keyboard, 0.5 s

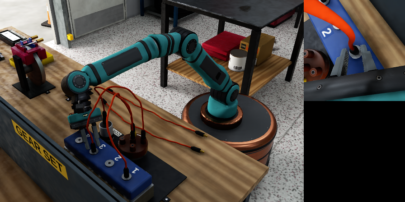R -214 789 850, 27 79 -55, -90 0 -44, 27. Camera 929, 0 58 82, 100 1 0

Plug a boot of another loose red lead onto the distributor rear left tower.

> a29 r7 w60
